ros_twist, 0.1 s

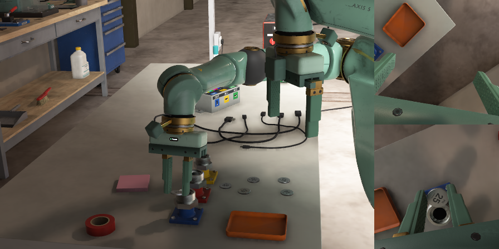R 688 -21 87, 14 16 -98, 74 -67 -1, 29. L 540 174 272, 0 0 -100, 0 100 0, 110. Camera 1031 935 582, -34 -88 -33, -93 37 -4

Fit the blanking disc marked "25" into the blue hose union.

right_twist: {linear: {x: -0.102, y: -0.078, z: -0.028}, angular: {x: 0.00, y: 0.00, z: 0.00}}
right_gripper: {position: 0.024}
left_twist: {linear: {x: 0.000, y: 0.000, z: 0.000}, angular: {x: 0.00, y: 0.00, z: 0.00}}
left_gripper: {position: 0.110}
